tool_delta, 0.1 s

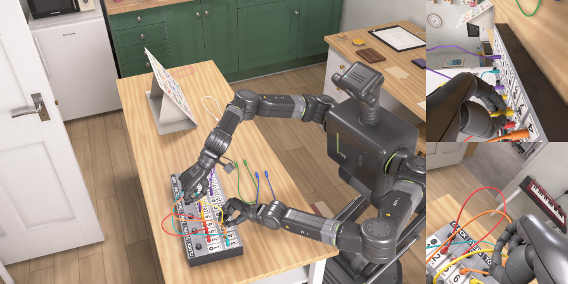R -121 1018 950, 0 100 0, -88 0 -48, 0, tips 18 39 107, 19 52 108, 7 45 62, -10 43 56, -22 42 51. L -35 1118 938, -77 63 -10, 23 13 -97, 4, tips 15 -36 124, 24 -54 125, 6 -55 125, -10 -43 56, -22 -42 51. Base. Camera 1213, -4 63 78, 100 6 0

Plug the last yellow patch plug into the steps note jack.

R500499499500500500501t503521485i504481485m500499501r499499500l501500500 L501500500500500500496t501487496i499505498m500507497r500500500l501501501 B500500500
